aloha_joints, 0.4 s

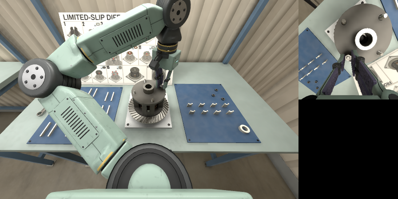R joints -55 108 57 118 57 108 143, 569 -57 166, 0 0 -100, 59 80 0, 16. Torso joints 590. Base. Head 0 50. Camera 233 0 459, 64 0 -77, 0 -100 0
[-0.960, 1.892, 1.002, 2.054, 1.000, 1.878, 2.498, 0.14, 0.590, 0.000, 0.000, 0.000, 0.001, 0.873]

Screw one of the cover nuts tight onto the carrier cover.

[-0.937, 1.851, 0.983, 2.057, 1.021, 1.915, 2.779, 0.22, 0.591, 0.000, 0.000, 0.000, 0.001, 0.873]
